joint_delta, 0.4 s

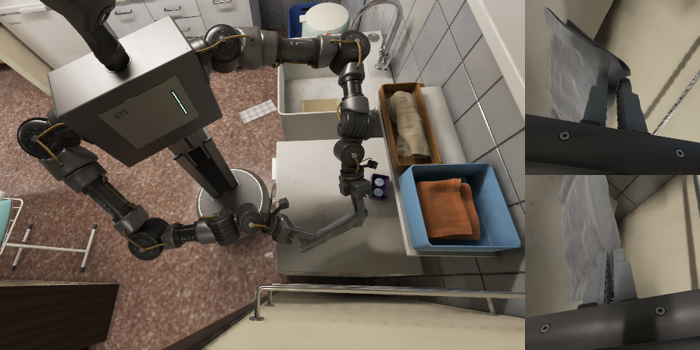R joints 50 -3 -72 78 -15 -42 1, 593 219 235, 58 65 -48, 69 -8 72, 5. L joints 60 66 -76 104 -31 -26 9, 613 402 234, 71 -16 -69, 69 -7 72, 12. Torso joints 925. Base. Camera 682 107 1042, -40 10 -91, 50 86 -12

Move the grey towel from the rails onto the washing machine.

R495490501455493537497501 L484488495479512493496498 B500500500
